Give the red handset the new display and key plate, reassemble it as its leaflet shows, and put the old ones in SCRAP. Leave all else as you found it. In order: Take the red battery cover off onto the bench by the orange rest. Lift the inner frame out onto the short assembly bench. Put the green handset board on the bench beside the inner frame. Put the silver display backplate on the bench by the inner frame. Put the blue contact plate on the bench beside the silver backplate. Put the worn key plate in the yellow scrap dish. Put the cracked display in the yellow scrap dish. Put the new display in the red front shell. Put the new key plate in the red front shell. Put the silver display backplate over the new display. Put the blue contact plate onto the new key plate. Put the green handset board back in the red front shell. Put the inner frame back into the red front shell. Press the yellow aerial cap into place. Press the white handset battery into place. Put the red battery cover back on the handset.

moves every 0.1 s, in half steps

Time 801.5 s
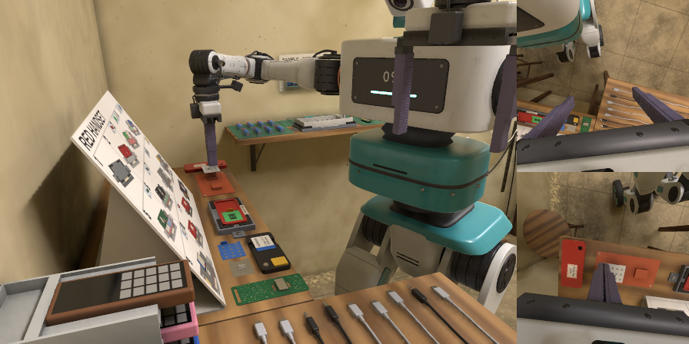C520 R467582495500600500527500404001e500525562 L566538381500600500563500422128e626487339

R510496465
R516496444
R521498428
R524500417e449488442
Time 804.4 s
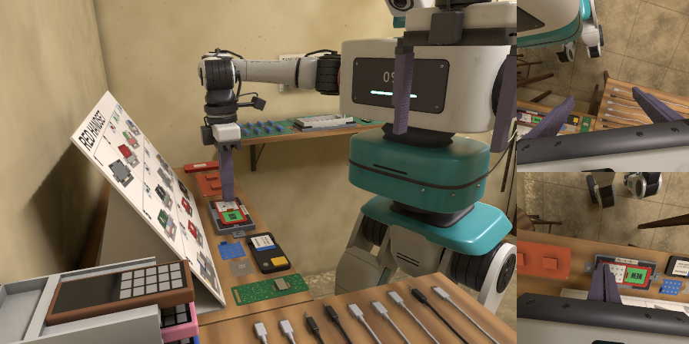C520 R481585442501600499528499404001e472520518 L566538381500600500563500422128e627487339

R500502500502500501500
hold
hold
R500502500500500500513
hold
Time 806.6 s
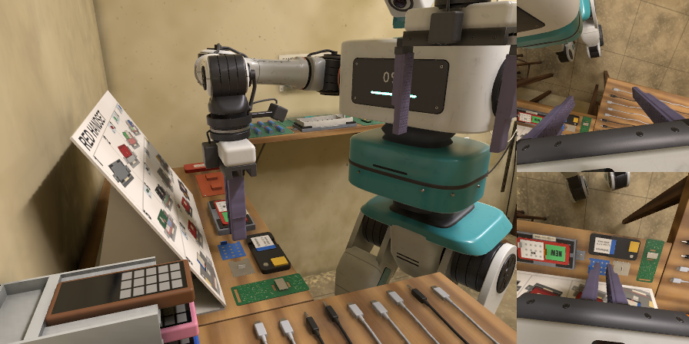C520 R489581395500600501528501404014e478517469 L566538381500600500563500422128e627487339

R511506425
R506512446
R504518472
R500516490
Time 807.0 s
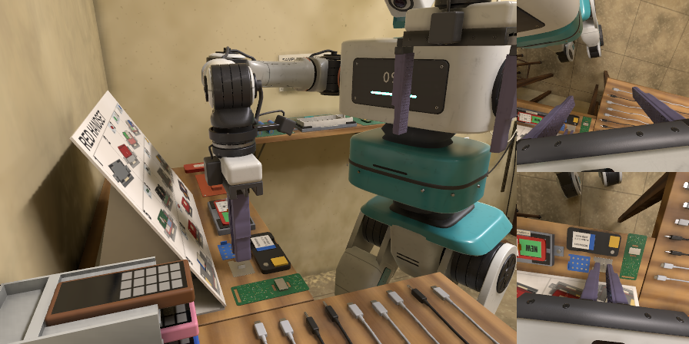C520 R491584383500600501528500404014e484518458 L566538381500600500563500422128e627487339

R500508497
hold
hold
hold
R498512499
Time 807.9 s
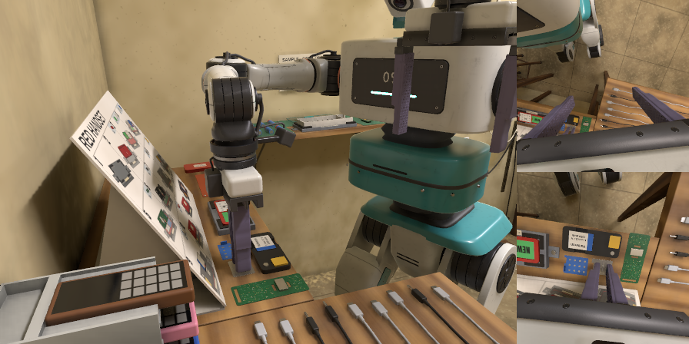C520 R491588383500600500528500404014e483521457 L566538381500600500563500422128e627487339

hold
R500502500
R500500500500500500486
hold
R500500500
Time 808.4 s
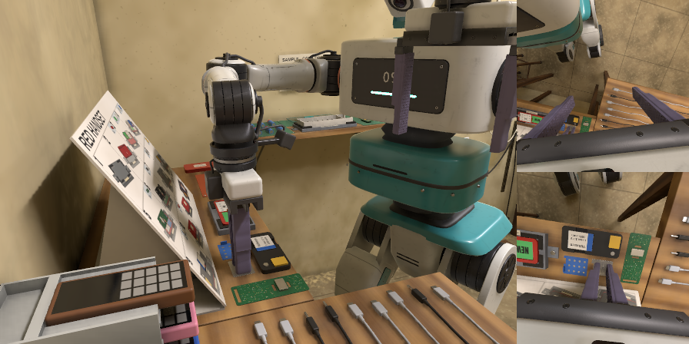C520 R491589383500600500528500404014e483521457 L566538381500600500563500422128e627487339

hold
hold
hold
hold
R500494500
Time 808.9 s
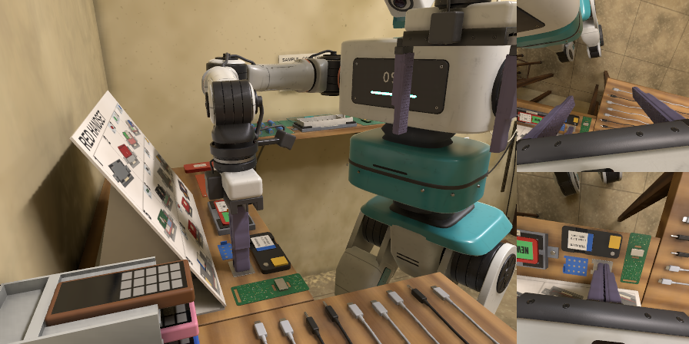C520 R491589383500600500528500404001e483521457 L566538381500600500563500422128e627487339

R500488500
R500480500
R500478500
R500484500
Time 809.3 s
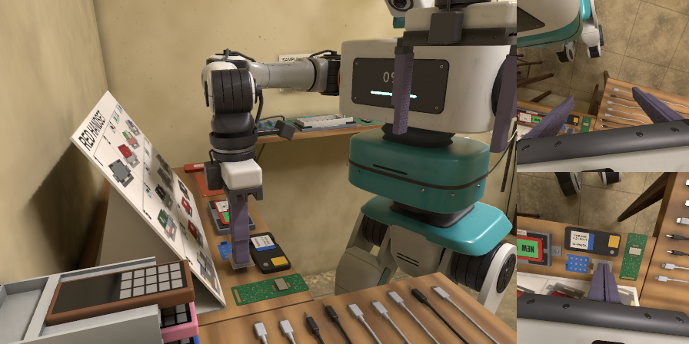C520 R491585383500600500528500404001e484519457 L566538381500600500563500422128e627487339

hold
hold
hold
R499490512
R496480525
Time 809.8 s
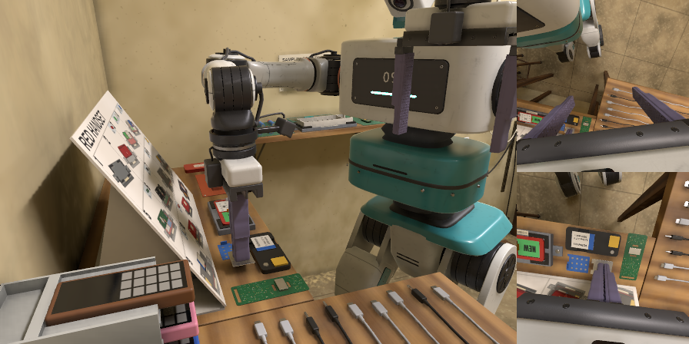C520 R491584384500600500528500404001e483518458 L566538381500600500563500422128e627487339

R493482545
R490490565
R485494577
R486496583e469492575
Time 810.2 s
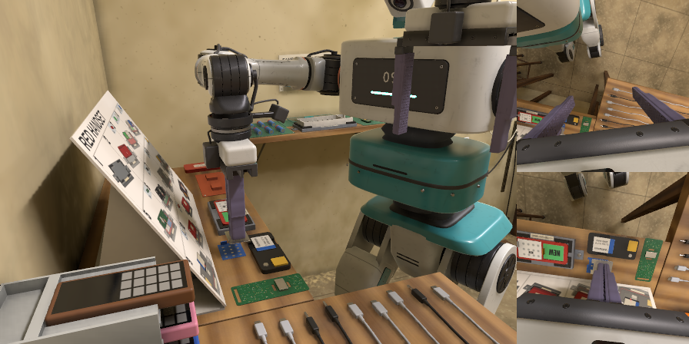C520 R489581397500600499528500404001e477517471 L566538381500600500563500422128e627487339

R488500584e474492579
R487500581
R488502574
R489500563
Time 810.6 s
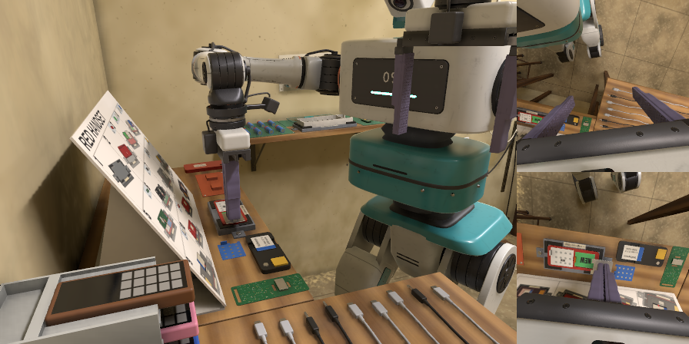C520 R486581412500600499528499404001e472516488 L566538381500600500563500422128e627487339

R493500545
R496500528
R499500514
hold
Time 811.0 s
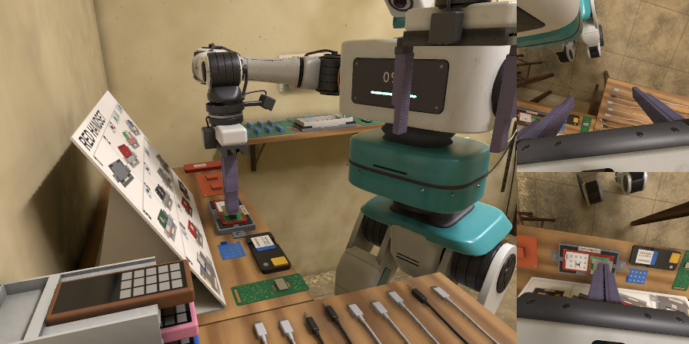C520 R485581421500600500528500404001e471517495 L566538381500600500563500422128e627487339

hold
hold
R498508499498500503500
R500514500494500505500
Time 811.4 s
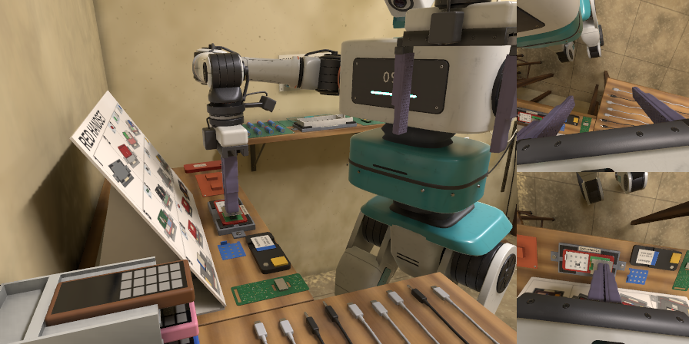C520 R485582421498600498528499404001e471517495 L566538381500600500563500422128e627487339

R500516500495500504500
R500514500
R500510500
R500508500
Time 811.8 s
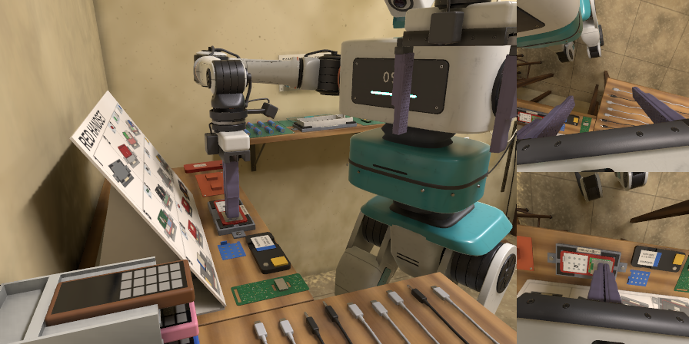C520 R485585421497600497528498404001e471518497 L566538381500600500563500422128e627487339

R502504501
R504502501
hold
R500502503
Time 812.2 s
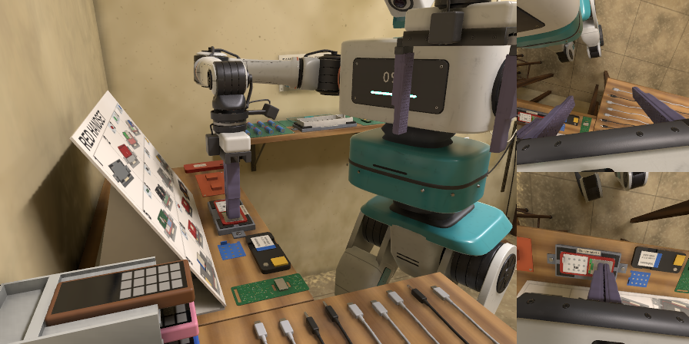C520 R485585421497600497528498404001e471518497 L566538381500600500563500422128e627487339

R501502506
R498502509
R498502509501500498500
R499502507502500497500
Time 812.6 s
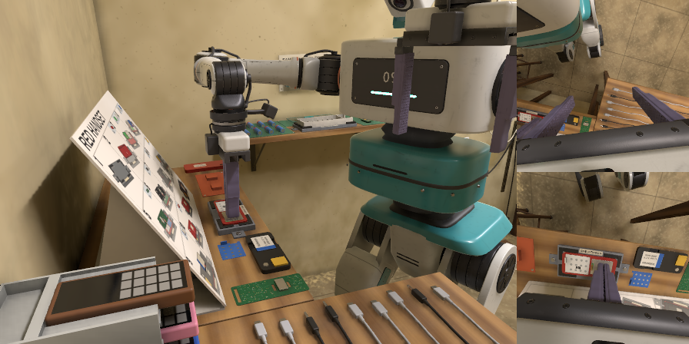C520 R485585423498600497528497404001e471519498 L566538381500600500563500422128e627487339

R499502502505500496500
R500502500507500498500
R500502500504500498500
hold
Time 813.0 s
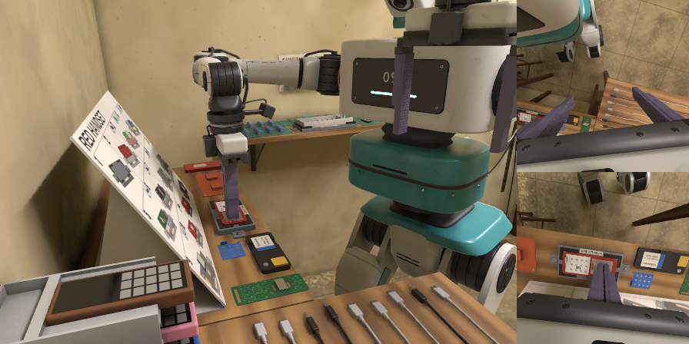C520 R485585423500600500528500404001e471519496 L566538381500600500563500422128e627487339

hold
R500502500500500500513
hold
hold
hold
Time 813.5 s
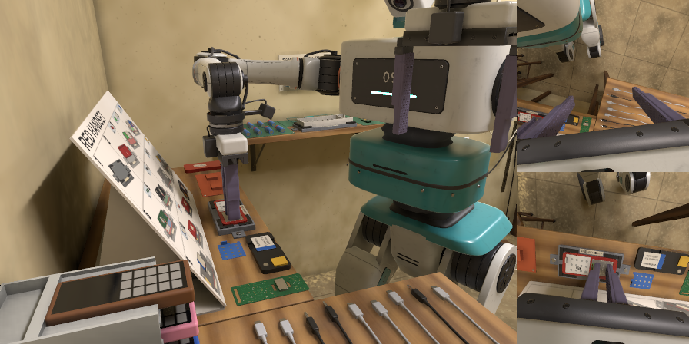C520 R485585423500600500528500404014e471519496 L566538381500600500563500422128e627487339

R499492494
R498478486
R494474465
R489482436
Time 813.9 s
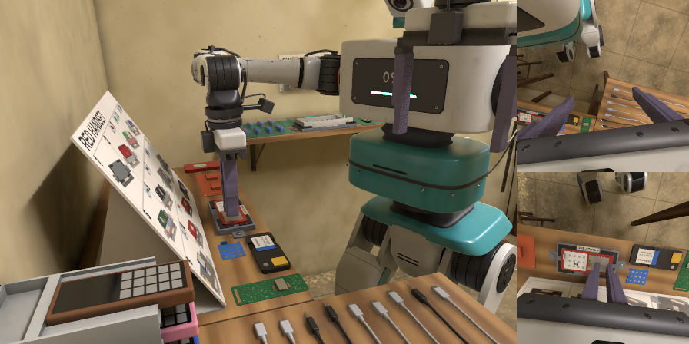C520 R484582419500600500528500404014e471517493 L566538381500600500563500422128e627487339

R487494422
R489504423
R490514441
R493520467
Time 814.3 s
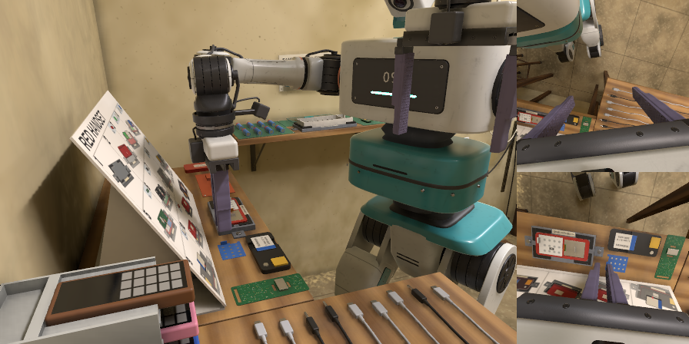C520 R482582403500600501528501404014e474518478 L566538381500600500563500422128e627487339

R497518488
R500510497
hold
hold
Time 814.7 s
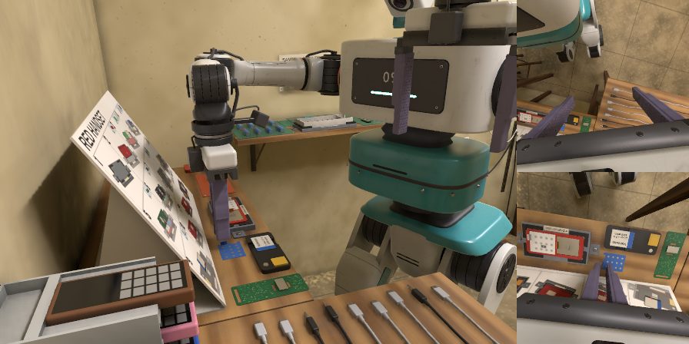C520 R482585402500600500528500404014e474519476 L566538381500600500563500422128e627487339

R500510500
R500520500
R500520500
R498514499
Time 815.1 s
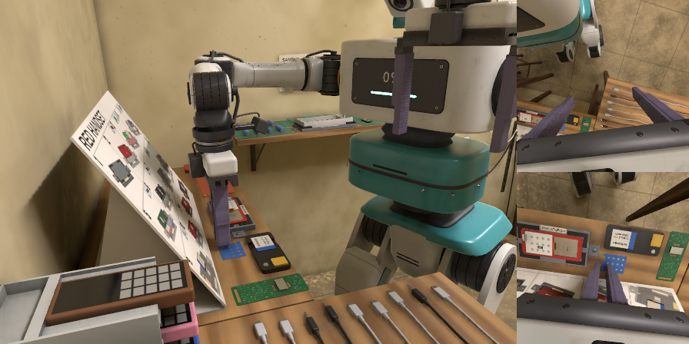C520 R482588402500600500528500404014e474520476 L566538381500600500563500422128e627487339

R500508500
R500504500
hold
R500500500500500500486
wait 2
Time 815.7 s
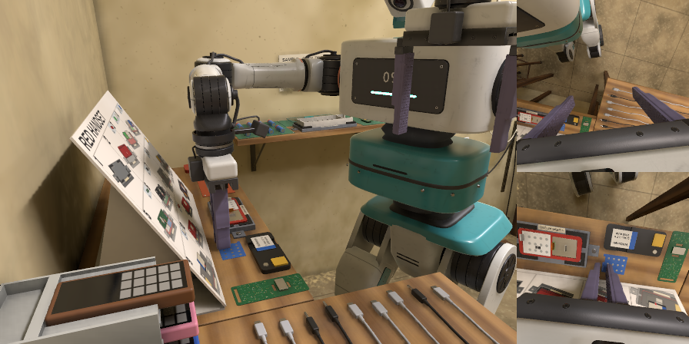C520 R482589402500600500528500404014e474521476 L566538381500600500563500422128e627487339

R500500500
hold
hold
hold
R500496500
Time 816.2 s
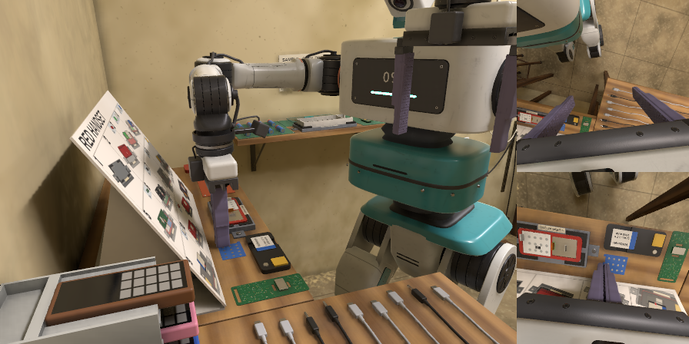C520 R482589402500600500528500404001e474521476 L566538381500600500563500422128e627487339

R500490500
R500480500
R500476500
R500482500
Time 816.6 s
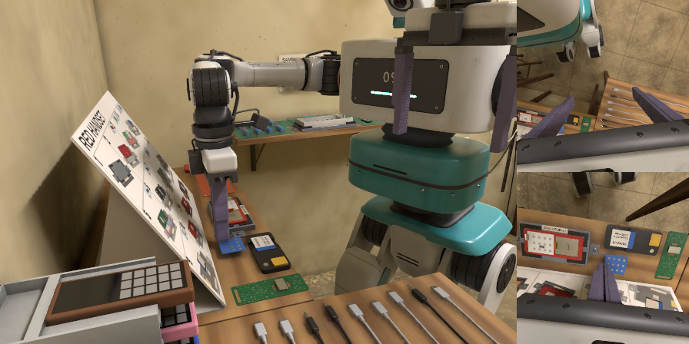C520 R482585402500600500528500404001e474519476 L566538381500600500563500422128e627487339

hold
hold
hold
R498490516
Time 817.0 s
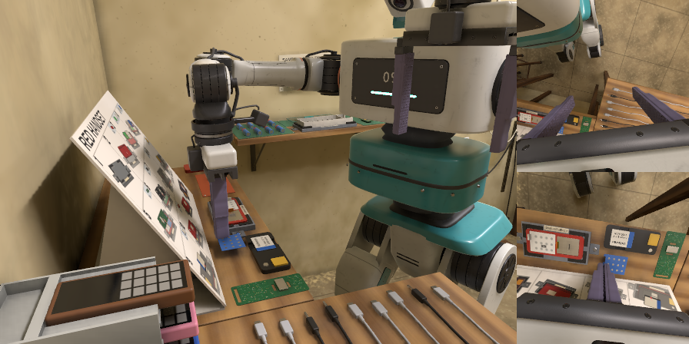C520 R482584402500600500528500404001e474519476 L566538381500600500563500422128e627487339

R495480536
R492482562e486484560
R489490583
R487494599
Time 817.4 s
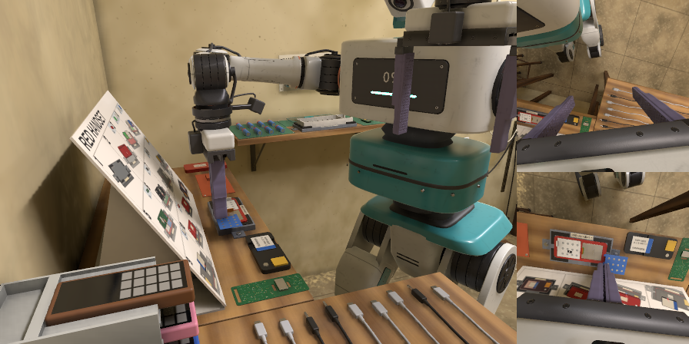C520 R479581417500600499528500404001e472516489 L566538381500600500563500422128e627487339

R486498606
R489500595
R490500578
R491500557
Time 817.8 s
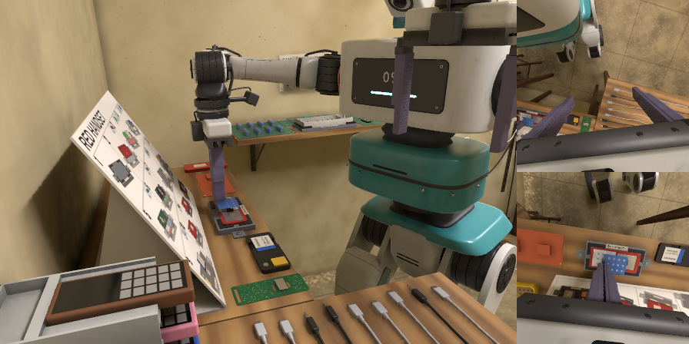C520 R477581436500600499528499404001e471518510 L566538381500600500563500422128e627487339

R495500536
R498500519
hold
hold
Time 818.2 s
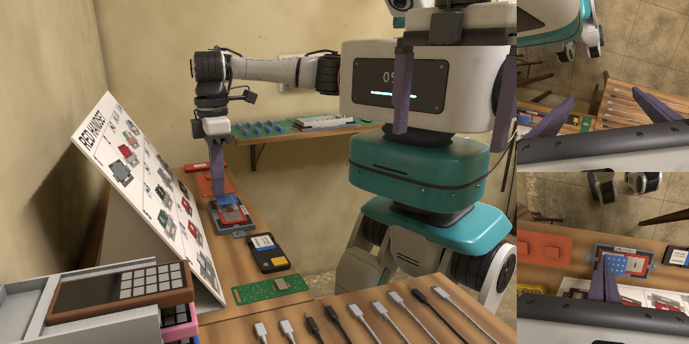C520 R477581440500600500528500404001e472518515 L566538381500600500563500422128e627487339

hold
R500508500498500503500
R500516500494500505500
R500518500
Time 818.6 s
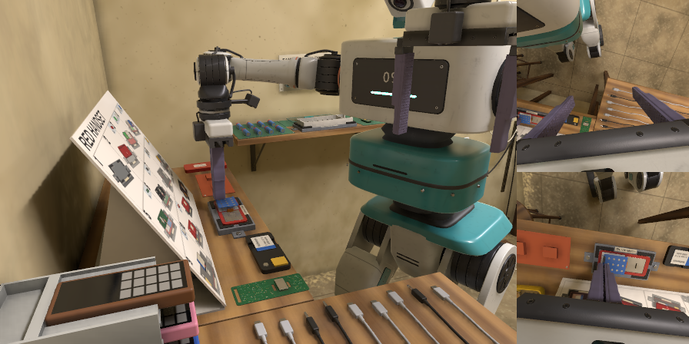C520 R477583440498600497528498404001e472519516 L566538381500600500563500422128e627487339

R500514500
R501510498
R503506500
R502504501
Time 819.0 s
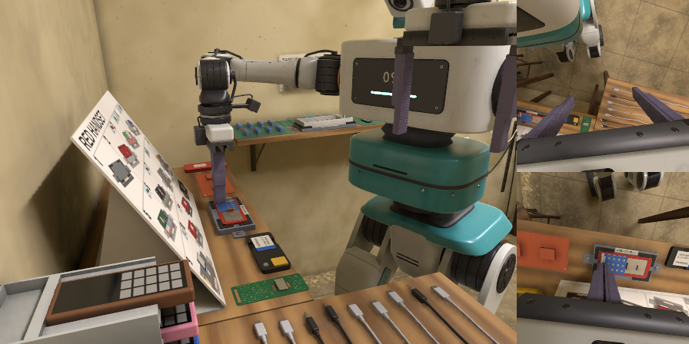C520 R477585440498600497528498404001e472520517 L566538381500600500563500422128e627487339

R502502501
R503502502
R502502504
R501502506
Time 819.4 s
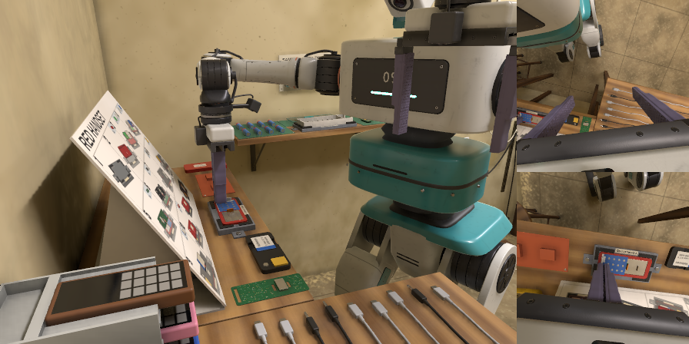C520 R477585440498600497528498404001e472520517 L566538381500600500563500422128e627487339

R499502507
R499502507501500498500
R499502504504500498500
R500504503505500496500
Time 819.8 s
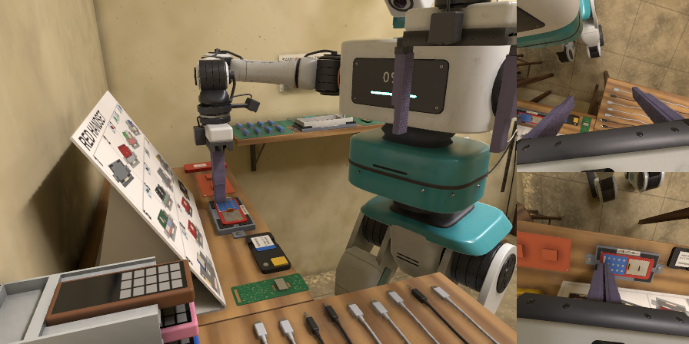C520 R477585441499600498528499404001e472520517 L566538381500600500563500422128e627487339

R500504500505500496500
R500502500
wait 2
R500502500500500500513
hold
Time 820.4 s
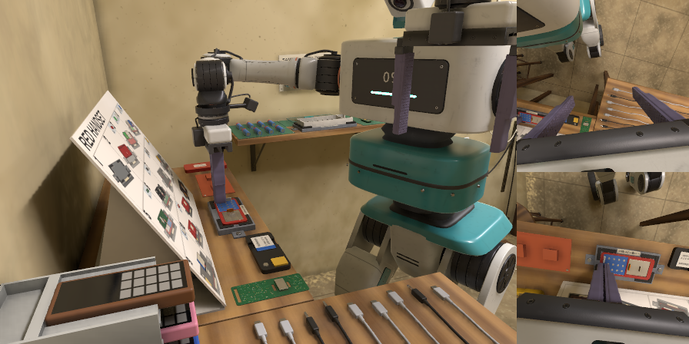C520 R477585441500600500527500404001e472520516 L566538381500600500563500422128e627487339

hold
hold
hold
hold
R501492496
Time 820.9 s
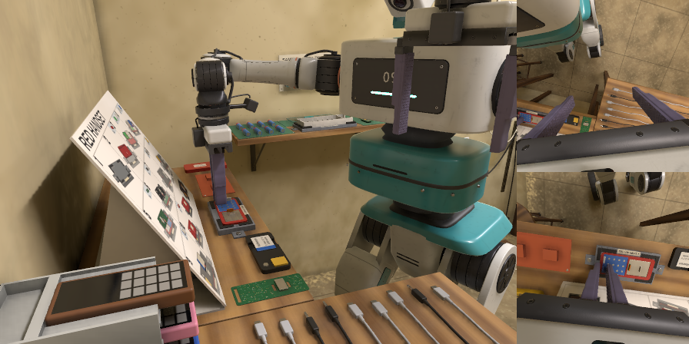C520 R477585441500600500527500404014e472520516 L566538381500600500563500422128e627487339

R505480486
R513476467500500500524
R524482440e494482437
R533492422e495482415
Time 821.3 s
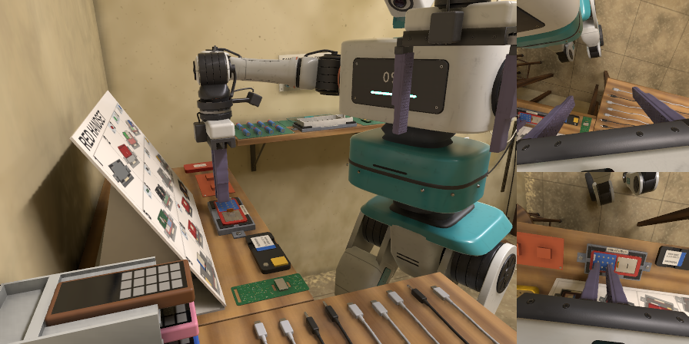C520 R479582436500600500527500404014e471518508 L566538381500600500563500422128e627487339

R539498411
R541500408
R540500407
R540500407
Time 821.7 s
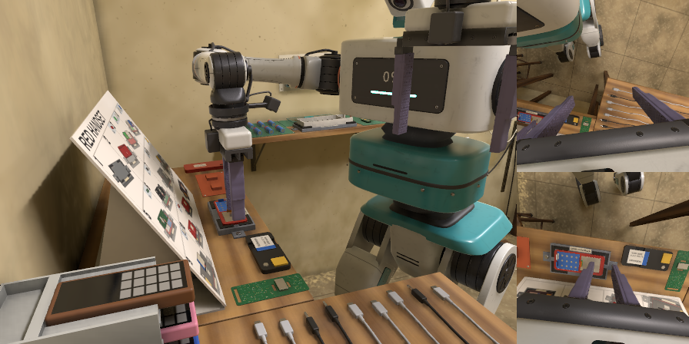C520 R488581414500600501527501404038e472516486 L566538381500600500563500422128e627487339

R540500407
R540500407
R540500407497498500500
R540500407
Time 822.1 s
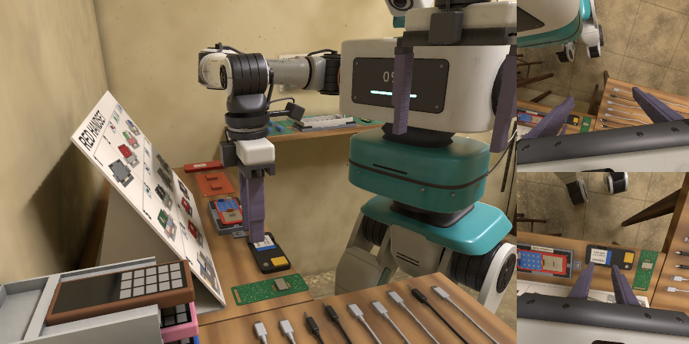C520 R497581393500600501528501404038e479516465 L566538381500600500563500422128e627487339

R540500407
R535504413
R531508425
R520512445
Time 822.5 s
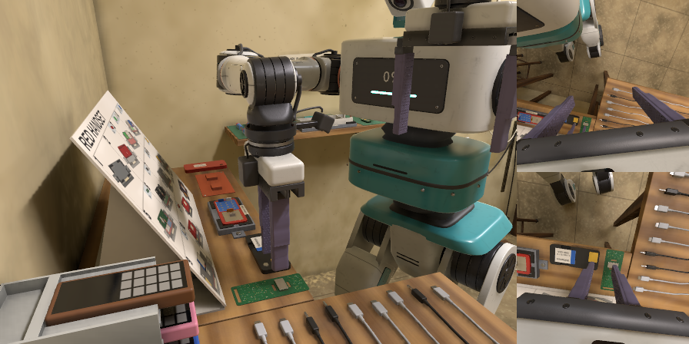C520 R506582374500600501528501404038e492517448 L566538381500600500563500422128e627487339

R509518469
R501516488
R500508497
hold
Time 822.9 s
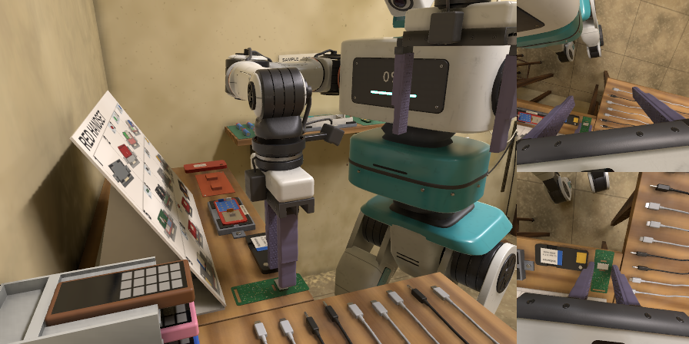C520 R507585370500600500528500404038e495519444 L566538381500600500563500422128e627487339

hold
R500510500
R500520500
R498520499
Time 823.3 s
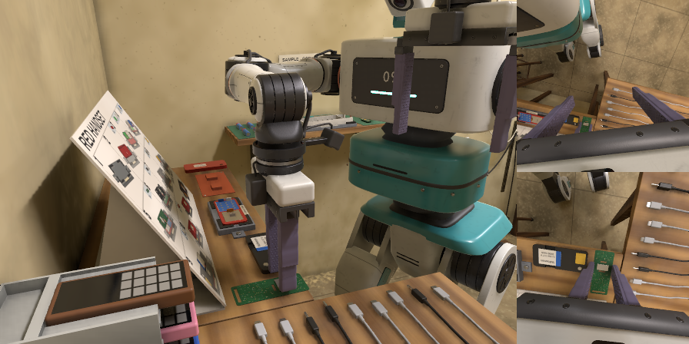C520 R507587370500600500528500404038e495520444 L566538381500600500563500422128e627487339

R497514500
R499508502
R500504500
hold
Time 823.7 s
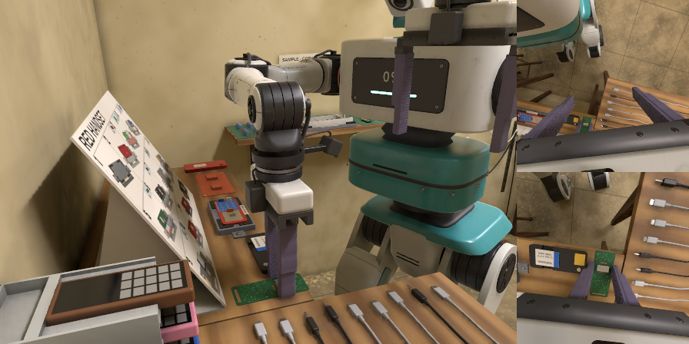C520 R507589370500600500528500404038e495521444 L566538381500600500563500422128e627487339

hold
R500500500500500500462
hold
hold
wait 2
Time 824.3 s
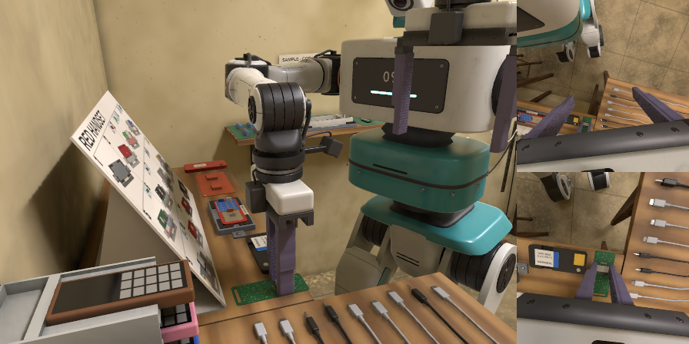C520 R507589370500600500528500404025e495521444 L566538381500600500563500422128e627487339

hold
hold
R500496500
R500490500
R500480500
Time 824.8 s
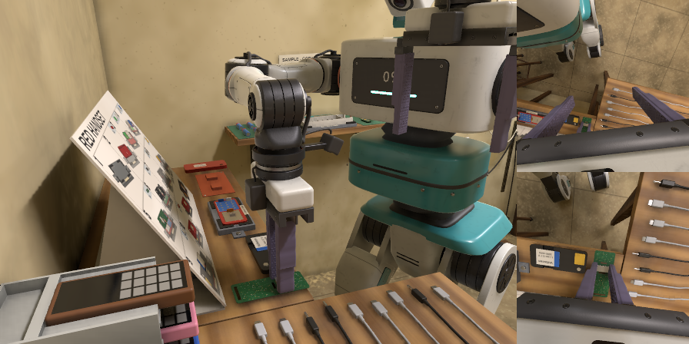C520 R507587370500600500528500404025e495520444 L566538381500600500563500422128e627487339

R500476500
R500484500
R500494500
hold
hold
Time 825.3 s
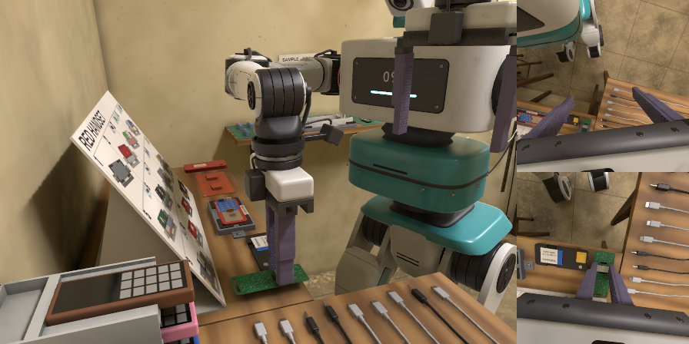C520 R507585370500600500528500404025e495519444 L566538381500600500563500422128e627487339

R498492506500516500500
R495484514500532500500
R488482529500536500500
R485488542500536500500
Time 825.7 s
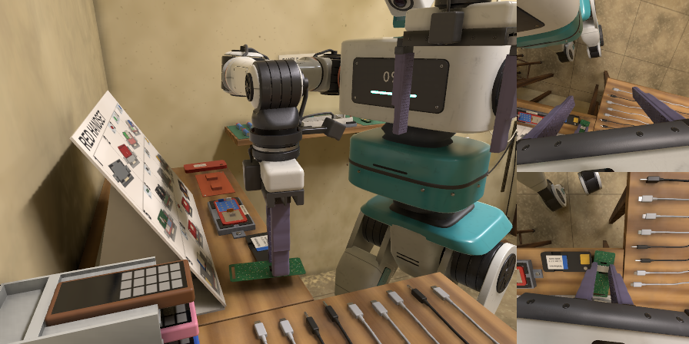C520 R505582373500600500510500400025e492517447 L566538381500600500563500422128e627487339

R481494551501538498500
R478496554501538498500e464488546
R477498556501536498500
R477500556501536498500
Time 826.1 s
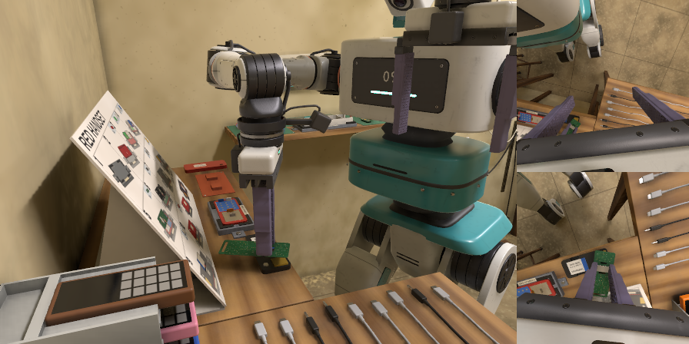C520 R501581385500600499481499402025e483515458 L566538381500600500563500422128e627487339

R477500556503538500500
R478500554502538501500
R478500554500536500500
R477500556501536498500
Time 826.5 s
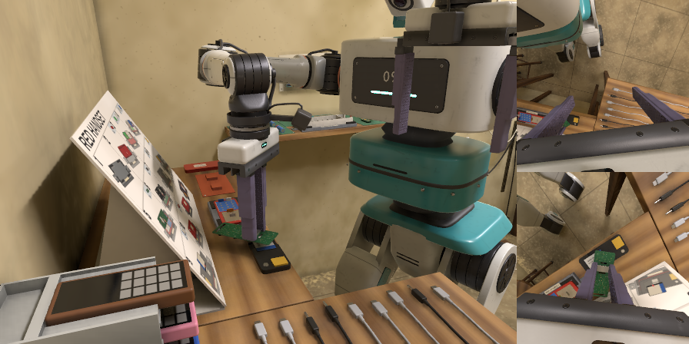C520 R496581397500600499454499411025e477514470 L566538381500600500563500422128e627487339

R477500556501536498500
R477500556502536501500
R477500556502538501500
R478500554501538498500
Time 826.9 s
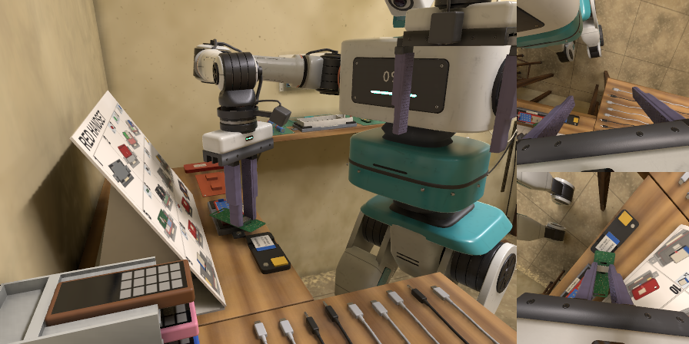C520 R491581409499600500431499428025e473514483 L566538381500600500563500422128e627487339

R478500554501536498500
R478500554500536500500
R480500548502536501500
R484500541503536500500
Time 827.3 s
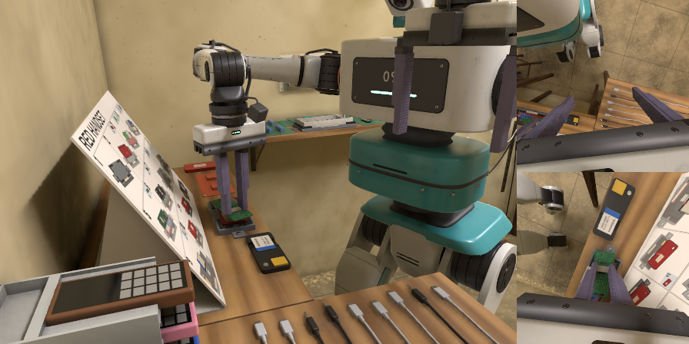C520 R486581421500600499413499450025e471514495 L566538381500600500563500422128e627487339

R488500529501538498500e499492530
R491500518500534500500
R495498509500520500500
R500500503
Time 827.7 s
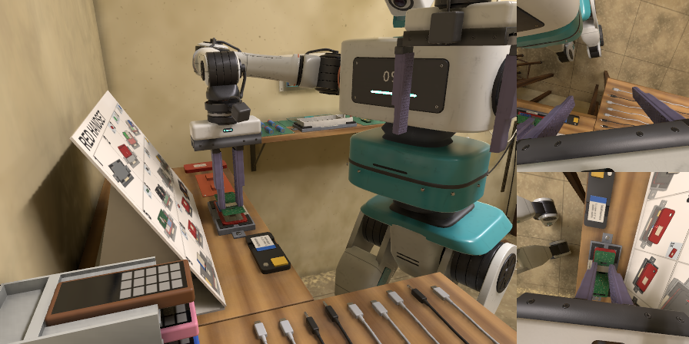C520 R484581426500600500404500472025e471513500 L566538381500600500563500422128e627487339

hold
hold
R500508500
R500514500
